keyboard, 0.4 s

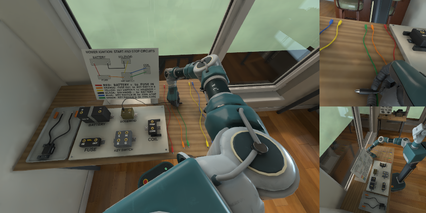R 136 649 435, 42 90 -14, -31 0 -95, 0, tips 18 35 107, 19 58 108, 7 43 74, -10 40 66, -21 39 59. Base. Head -29 57. Camera 645, 0 84 54, 100 0 0

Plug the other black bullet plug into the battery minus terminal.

> x1 thumb 1 5 -2 index 1 -5 -3 middle 0 0 -4 ring 0 0 -3 little 1 0 -3
